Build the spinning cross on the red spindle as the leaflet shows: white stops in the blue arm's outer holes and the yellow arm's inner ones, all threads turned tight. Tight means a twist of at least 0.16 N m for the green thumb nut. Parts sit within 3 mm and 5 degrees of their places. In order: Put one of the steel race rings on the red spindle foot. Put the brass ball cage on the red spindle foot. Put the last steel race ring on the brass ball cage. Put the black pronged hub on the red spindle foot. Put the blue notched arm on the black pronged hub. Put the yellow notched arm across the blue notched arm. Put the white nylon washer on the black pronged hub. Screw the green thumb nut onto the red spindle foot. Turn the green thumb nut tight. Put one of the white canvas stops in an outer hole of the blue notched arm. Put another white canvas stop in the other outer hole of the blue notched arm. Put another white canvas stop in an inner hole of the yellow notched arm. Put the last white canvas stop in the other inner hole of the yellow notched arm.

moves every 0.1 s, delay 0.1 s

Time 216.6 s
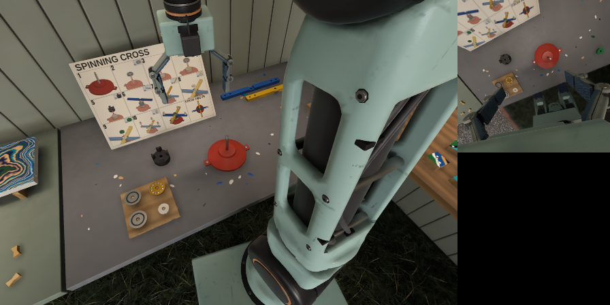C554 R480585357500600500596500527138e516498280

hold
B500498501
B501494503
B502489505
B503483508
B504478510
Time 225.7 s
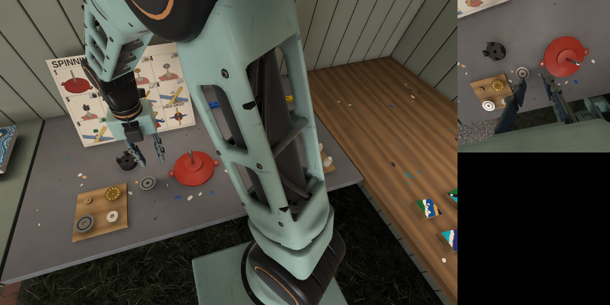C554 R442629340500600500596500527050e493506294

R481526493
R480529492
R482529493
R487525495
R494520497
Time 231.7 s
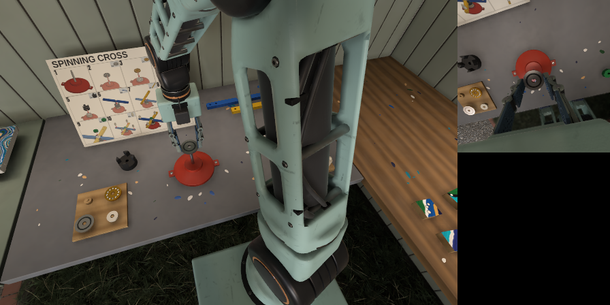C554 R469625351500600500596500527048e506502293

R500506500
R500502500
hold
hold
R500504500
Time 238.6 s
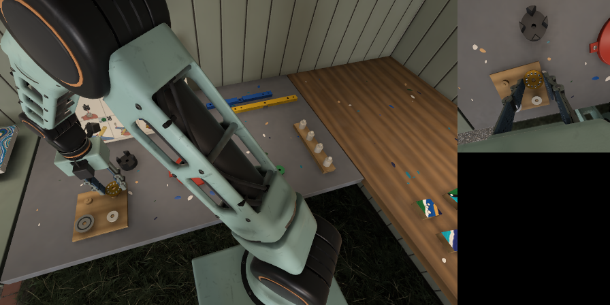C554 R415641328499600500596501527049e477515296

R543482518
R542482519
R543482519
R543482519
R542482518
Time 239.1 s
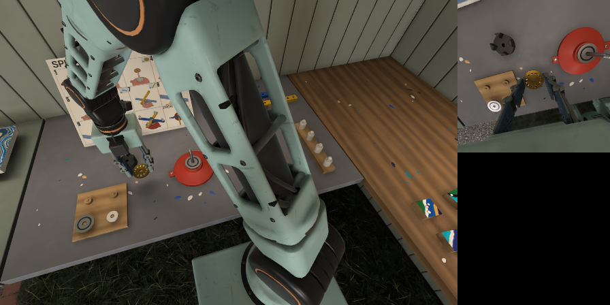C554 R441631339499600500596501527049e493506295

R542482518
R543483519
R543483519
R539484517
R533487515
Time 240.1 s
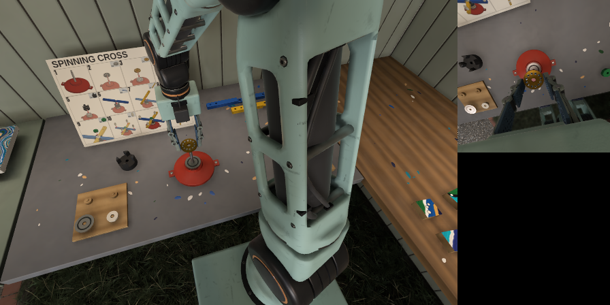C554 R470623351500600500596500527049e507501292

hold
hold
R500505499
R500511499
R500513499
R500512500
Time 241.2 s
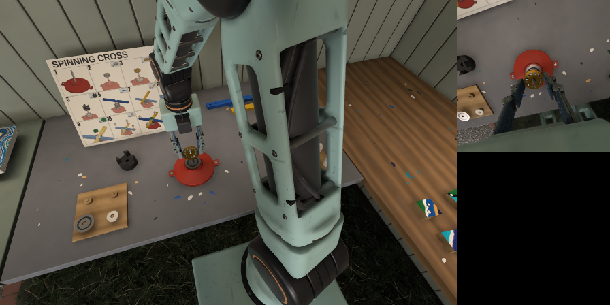C554 R470634351500600500596500527049e503505298

R500522500
R500515500e491506507
R500510500
R500505500
hold
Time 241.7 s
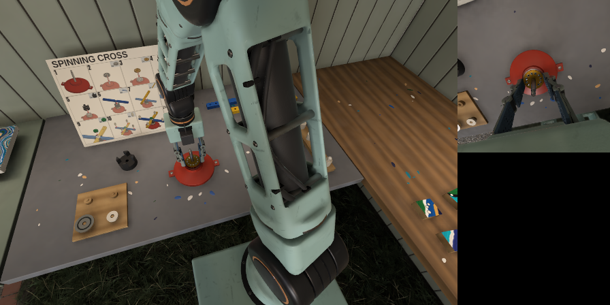C554 R470643351500600500596500527049e499507302

hold
R500501500500500500511
hold
hold
hold
hold
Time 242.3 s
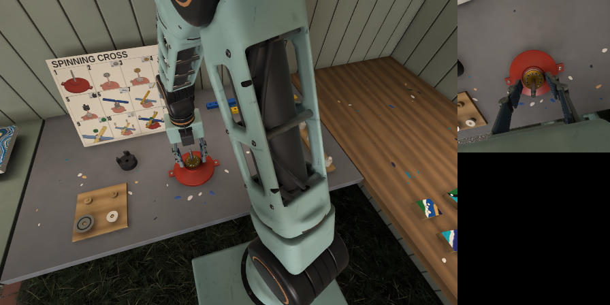C554 R469644351500600500596500527060e499508302

hold
R500487500
R500473500
R498461499
R494456496500500500504
R482461488
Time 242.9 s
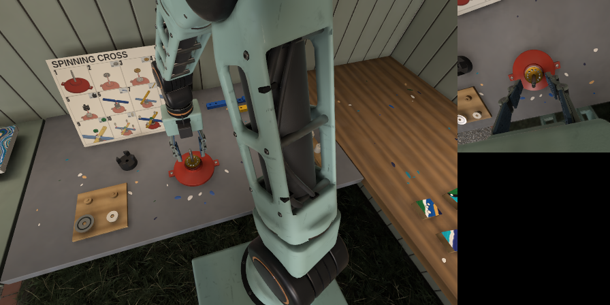C554 R469631351499600501596500527060e505502293

R470473480
R461490474499500499500
R457504471
R456511471
R456512471
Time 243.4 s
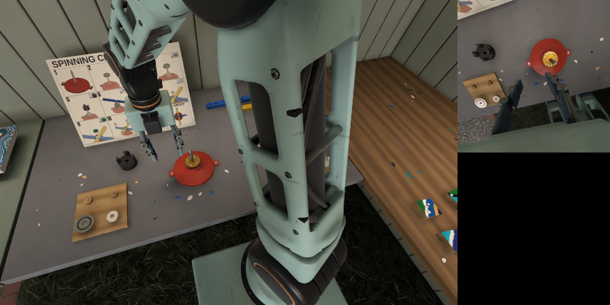C554 R451623338500600500596500527064e500502289

R457512471
R458512471
R458512471
R457512471
R457512471
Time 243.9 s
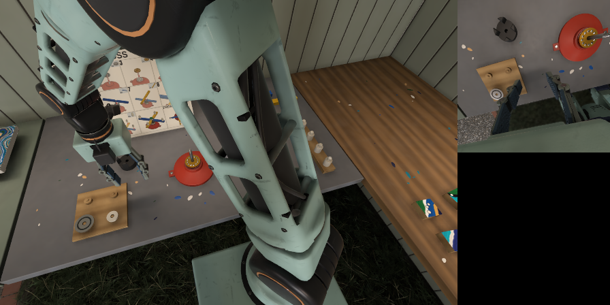C554 R427629323501600500596499527064e486508289

R457512471
R458512471
R459512472
R461513474
R467514478
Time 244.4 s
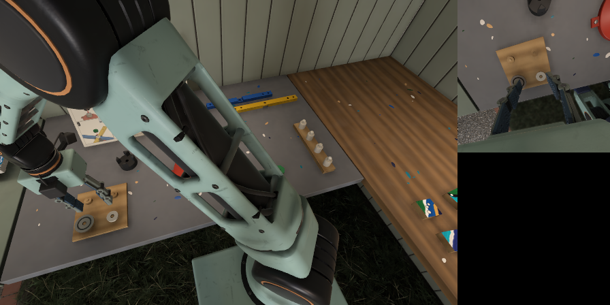C554 R404636307501600500596499527064e470517287

R480516486
R492517494
R498511500
hold
hold
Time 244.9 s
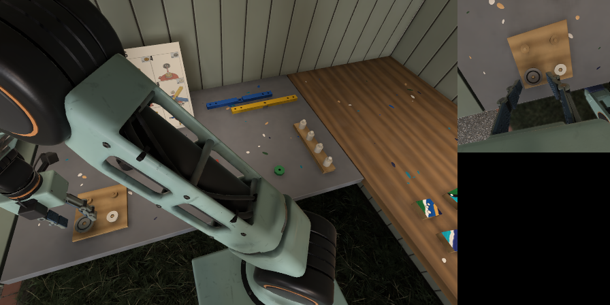C554 R396643302500600500596500527064e465522286

hold
hold
R500507499
R500514499
R500516499
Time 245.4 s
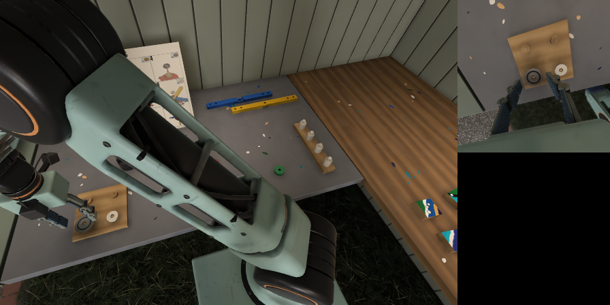C554 R396646302500600500596500527064e463523287

R500513499
R499506500
R500502500
hold
hold
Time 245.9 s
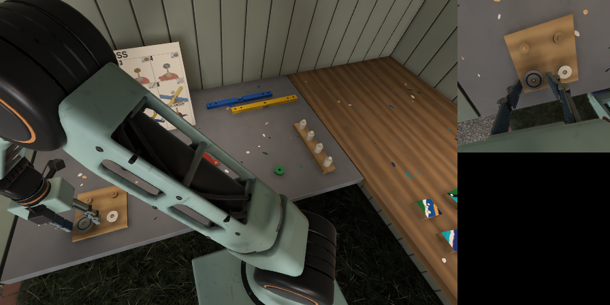C554 R396649302500600500596500527064e462524287

R500500500500500500477
hold
hold
hold
hold
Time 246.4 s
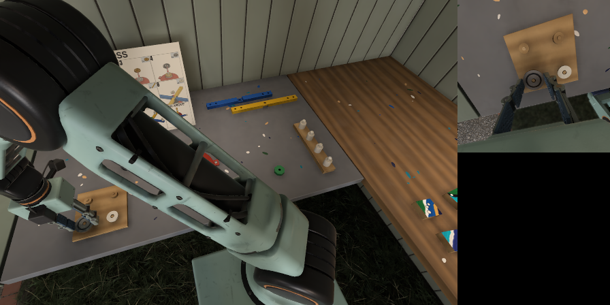C554 R396649302500600500596500527051e462524287

hold
hold
hold
R500492500
R501484501
R511481508
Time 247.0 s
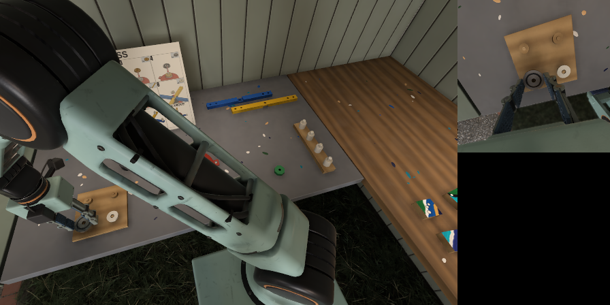C554 R396646302500600500596500527051e463523287

R524481517
R535483524
R541484528
R543485529
R543485530
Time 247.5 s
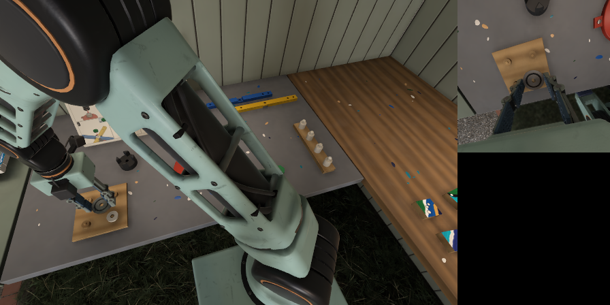C554 R415637315499600500596501527051e479512290

R543485529
R544486529
R544485529
R543485529
R543485530
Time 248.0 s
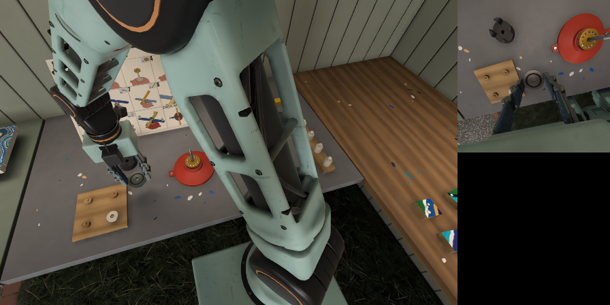C554 R439629330499600500596501527051e494505291

R544485531
R544485530
R543486529
R541487528
R537489525
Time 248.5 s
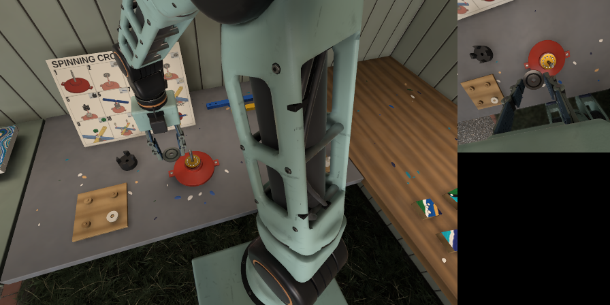C554 R462621346499600500596501527051e506501290

R525499517
R514507510
R505508504
hold
hold
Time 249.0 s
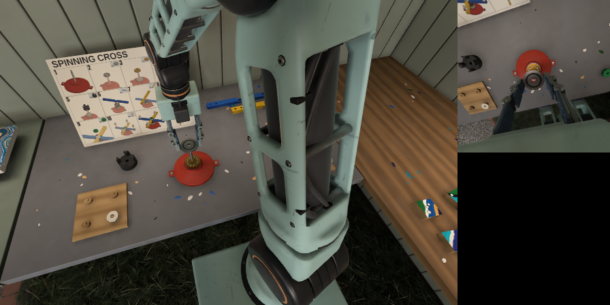C554 R470623351500600500596500527051e507502292

hold
hold
R500505499
R500510499
R500512499
R500512500
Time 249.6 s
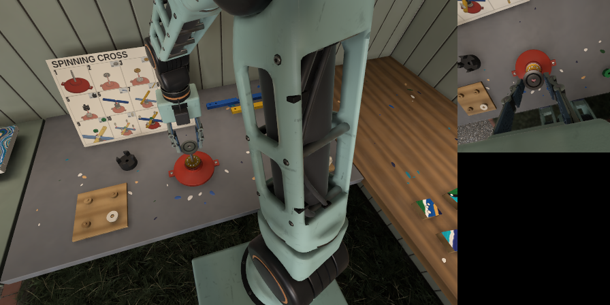C554 R470626351500600500596500527051e506502293

R500512500
R500512500
R500516499
R500520500
R500521500
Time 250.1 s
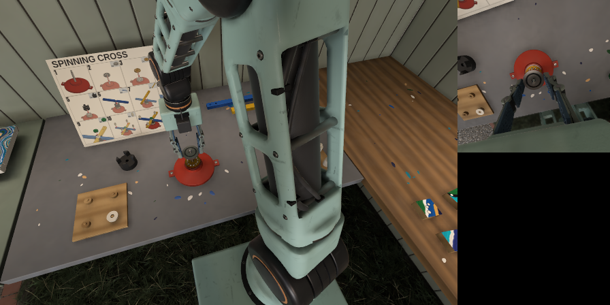C554 R469634351500600500596500527051e503505298

R500519500
R500515499
R500509500
R500504500
hold
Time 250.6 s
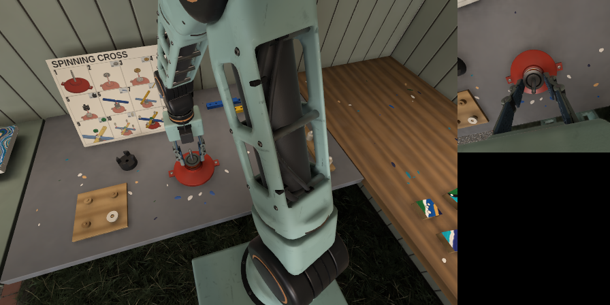C554 R470642351500600500596500527051e500507302

hold
R500501500500500500511
hold
hold
hold
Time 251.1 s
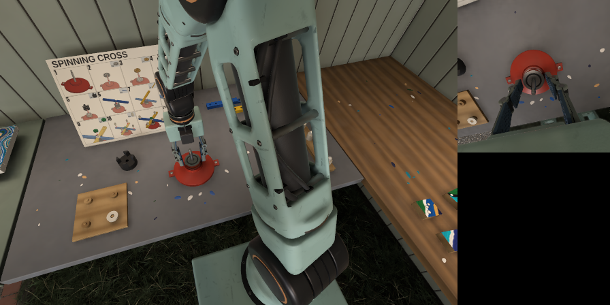C554 R470642351500600500596500527062e500507302

hold
hold
R500486500
R499472500
R495461501
R487457501500500500516
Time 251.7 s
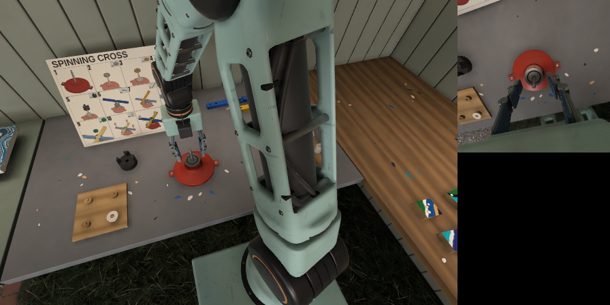C554 R469631351500600500596500527062e504504296

R470469503
R456488504
R448504505
R447511504
R448514504
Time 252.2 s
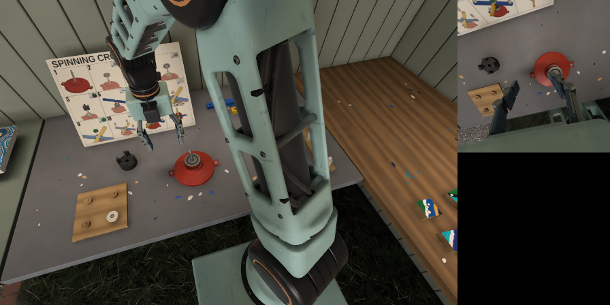C554 R446625353500600500596500527078e495507299

R447514504
R447514504
R449514504
R452515504
R458516504
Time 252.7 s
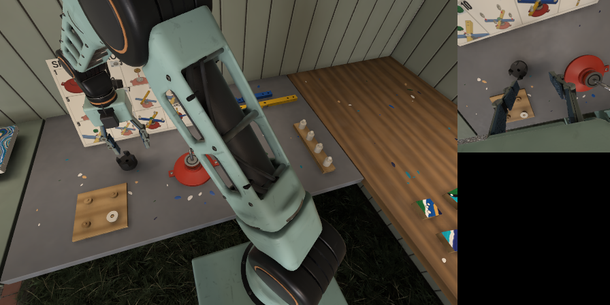C554 R419632356501600500596499527078e477521307

R473518503
R489518502
R498511501
hold
hold
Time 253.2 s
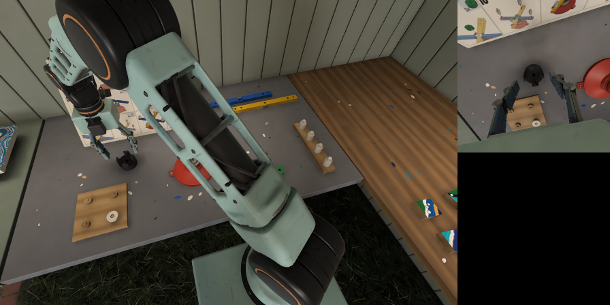C554 R411639356500600500596500527078e472527310

hold
hold
R500510501
R500520501
R500523501
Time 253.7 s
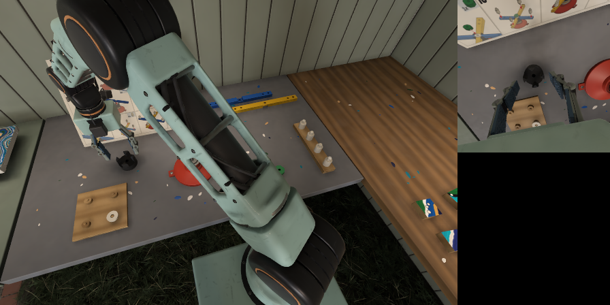C554 R411643357500600500596500527078e470529311

R500521500
R500519499
R500517499
R500510500
hold
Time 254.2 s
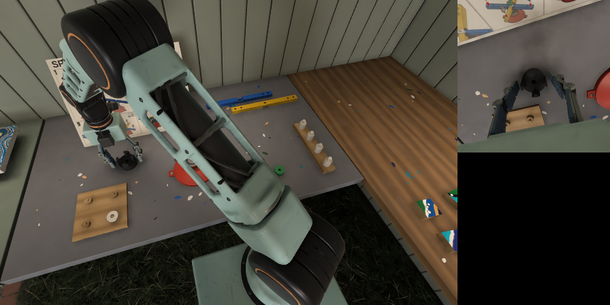C554 R411653357500600500596500527078e468533313

hold
hold
R500500500500500500469
hold
hold
hold
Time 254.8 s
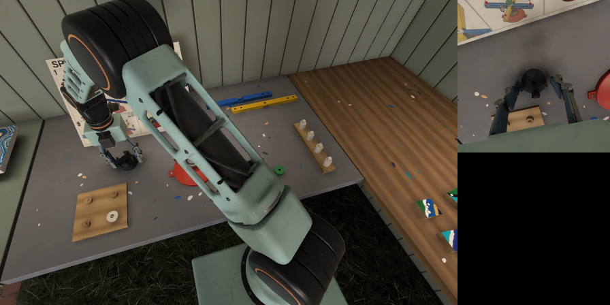C554 R411653357500600500596500527060e468533313

hold
hold
hold
hold
R500491500
R501481500
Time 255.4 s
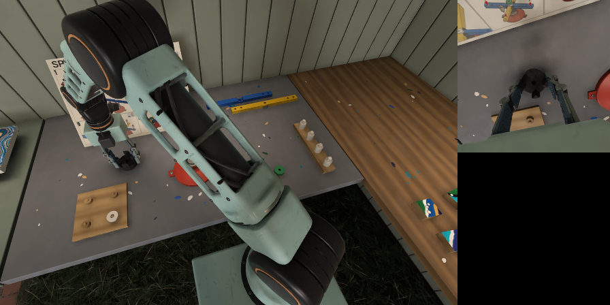C554 R411651356500600500596500527056e468532312

R505472500
R510468499500501500500
R518473499499506500500
R527481498499511499500
R536484497500514499500
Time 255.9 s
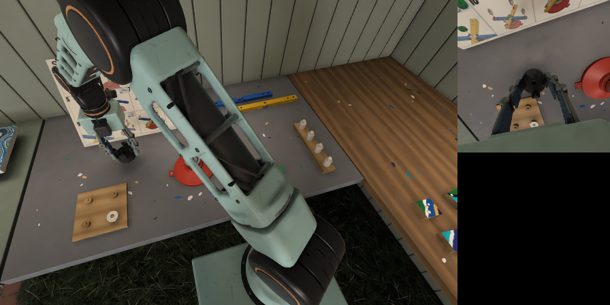C554 R417638356499600500598501522056e476522308

R543482496500515499500
R546481496500515500500
R547481497499516500500
R547481496499516499500
R546481496500516499500
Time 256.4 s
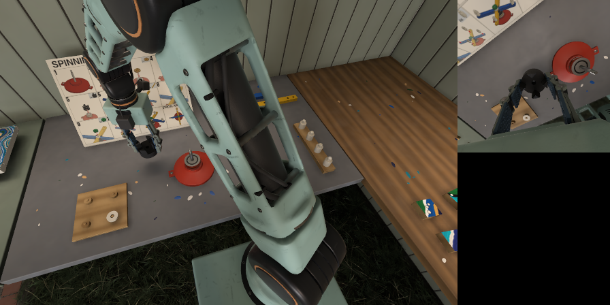C554 R441629354499600500600501492056e492509299

R546481496500515499500
R544482497499515499500
R540484498499515499500
R532489498499513499500
R522499498500508499500
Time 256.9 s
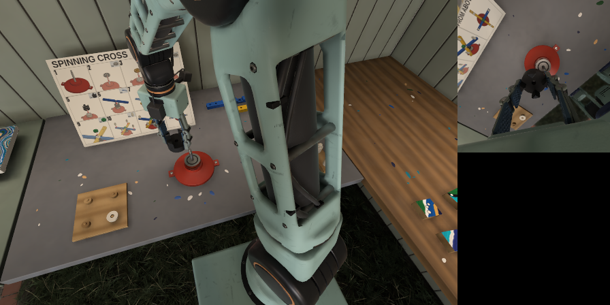C554 R465620352499600500593501464056e505501290

R513507499
R505507500500500499500
hold
hold
hold
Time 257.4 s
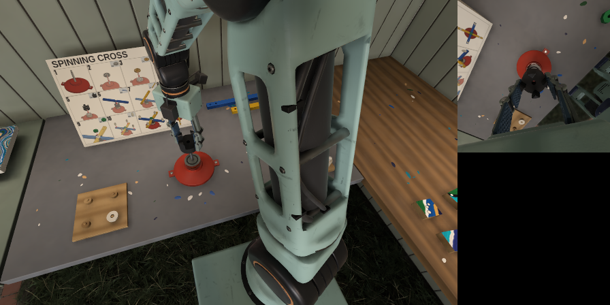C554 R469621352500600500592500460056e506501290

hold
R500505499
R500510498
R500512499
R500511500
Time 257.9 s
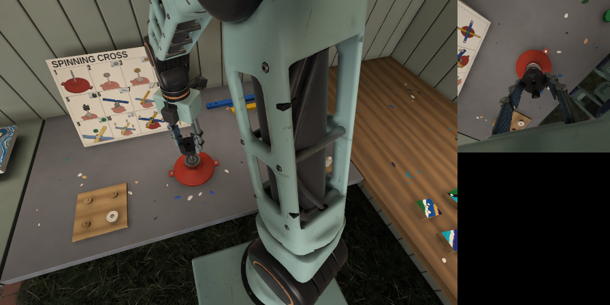C554 R469625351500600500592500460056e504502291

R500511500
R500512499
R500514500
R500517500
R500519500
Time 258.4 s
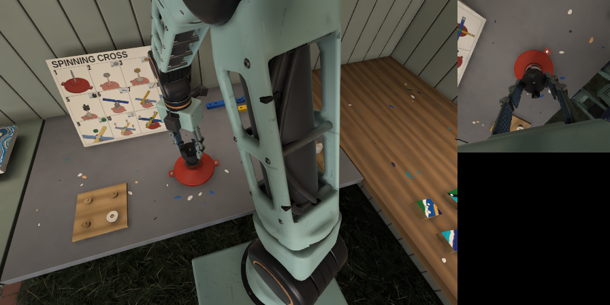C554 R469634351500600500592500460056e501504295

R500518500
R500514499
R500508499
R500504499
hold
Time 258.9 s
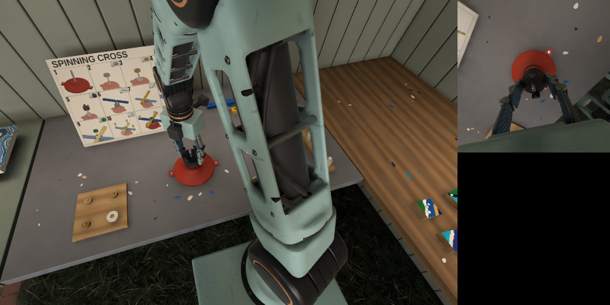C554 R469639351500600500592500460056e499506298

hold
hold
R500500500500500500511
hold
hold
hold
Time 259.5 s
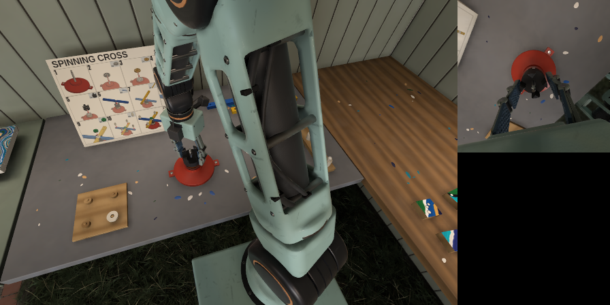C554 R469639351500600500592500460068e499506298

hold
hold
R500486500
R501473502
R503468509
R506474516499499500476
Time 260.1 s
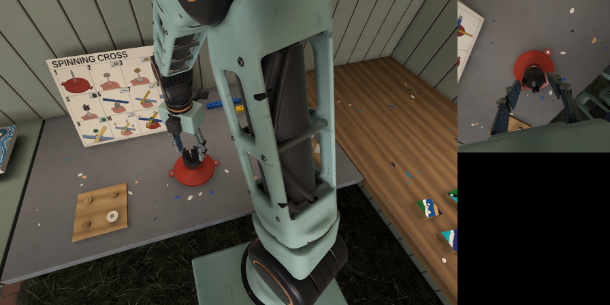C554 R470628354500600501592501461068e502503295

R506484516499493500500
R505495512500486500500
R504501513500482500500
R506502517500481500500
R508503521500481500500
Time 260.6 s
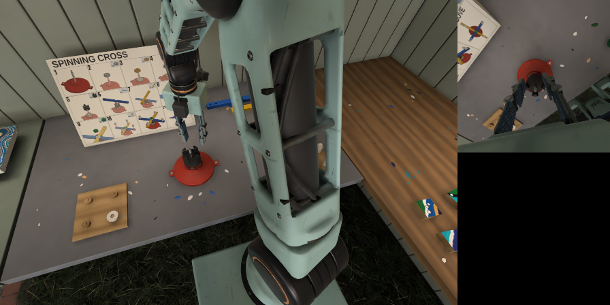C554 R473626361500600500599500485044e504504298

R509505523500481500500e496507515
R508505524500481500500
R509505525501481500500
R509505524501482500500
R510505525501482500500
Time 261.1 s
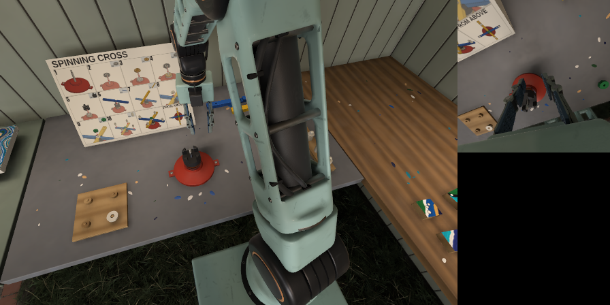C554 R478628374500600500598500520044e503509307

R509505525500481500500
R509505524500481500500
R509505524501481501500
R509505525501481501500
R509504525500482500500
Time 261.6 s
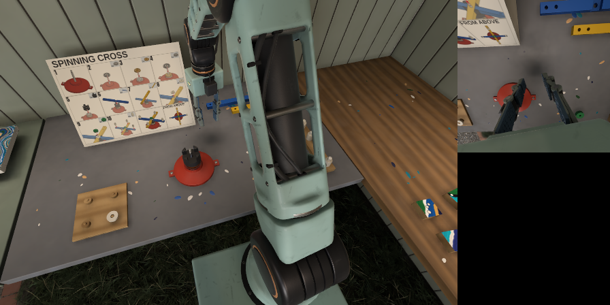C554 R483631388500600500584500554044e505514318

R509504524500482500500
R509505524501482500500
R509505524501481500500
R509505524500481500500
R509505525500481501500
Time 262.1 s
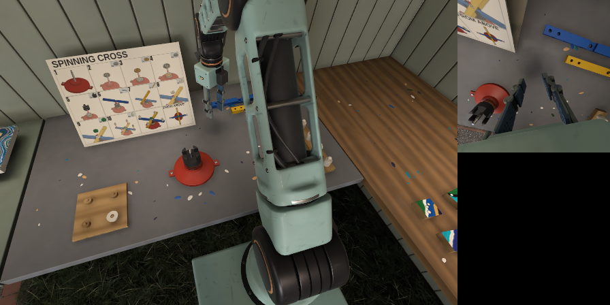C554 R488633401500600499560501580044e509522328

R509505525501482501500
R509504524501482500500
R509504524501481500500
R509505525501481500500
R510506525501482500500
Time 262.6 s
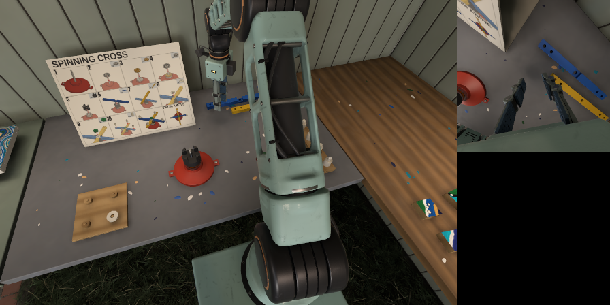C554 R493636415500600500527500596044e513531338

R508505524500482500500
R509505525500481500500
R509505525501481501500
R510505524501482501500
R509505524501482500500
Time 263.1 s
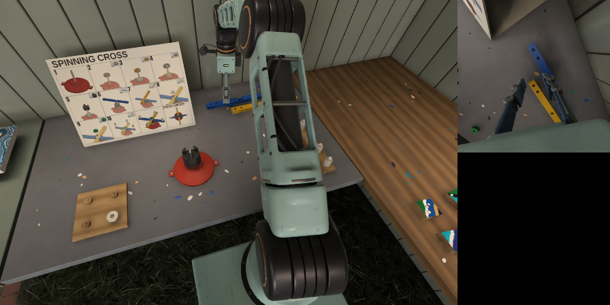C554 R498638428500600499492501600044e517545347

R508507521501483500500
R507508517501485500500
R504512511501491500500
R501516507
R500512503
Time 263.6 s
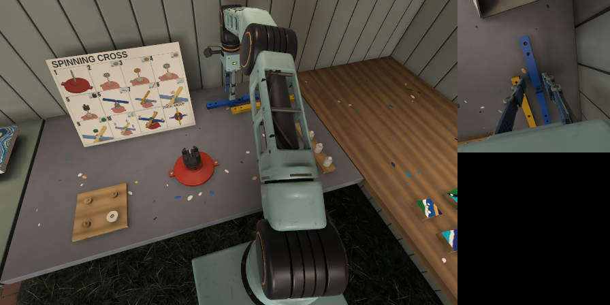C554 R501644436500600500471500596044e517557352

R500503501500500500500
hold
R500500500
hold
hold
R500509500
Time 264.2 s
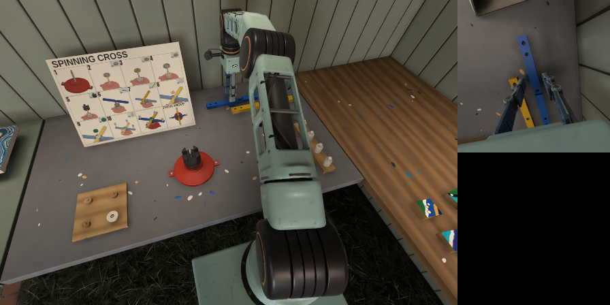C554 R501645436500600500471500596044e517558352

R501518499
R501521499
R500516500
R500510500
hold
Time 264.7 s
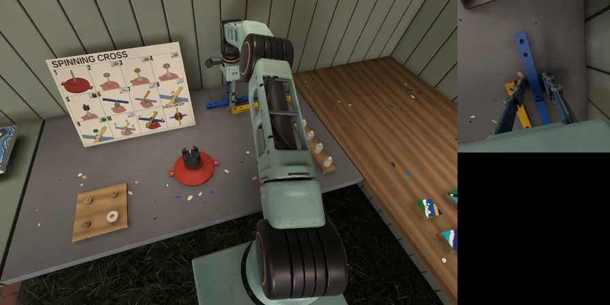C554 R501654436500600499471500596044e517561353

hold
R500500500
R500500500500500500469
hold
hold
hold
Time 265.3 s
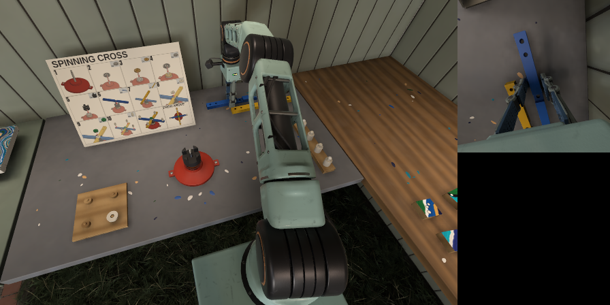C554 R501654436500600500471500596024e517561353

hold
hold
hold
hold
R500490500
R500480497
